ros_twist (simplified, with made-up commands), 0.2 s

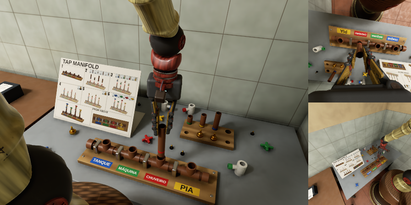R 353 -218 219, -1 0 -100, 18 98 0, 22. Base. Camera -118 -166 638, 82 -4 -57, -4 -100 2

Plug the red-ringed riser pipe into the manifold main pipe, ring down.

twist: {linear: {x: -0.010, y: -0.001, z: -0.018}, angular: {x: 0.00, y: 0.00, z: 0.00}}
gripper: {position: 0.000}
cmd_vel: {linear: {x: 0.000, y: 0.000}, angular: {z: 0.00}}
